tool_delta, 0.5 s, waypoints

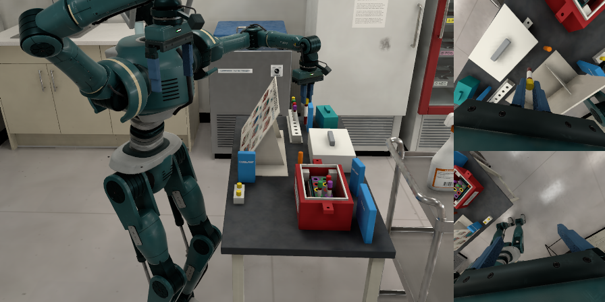R -126 309 952, 0 100 0, -48 0 -88, 110. L 288 612 1592, 0 100 0, -90 0 -44, 15. Base. Camera 880, -1 46 89, 100 2 0

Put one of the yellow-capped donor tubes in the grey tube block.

R500500501500500500500 L676591495500501500494
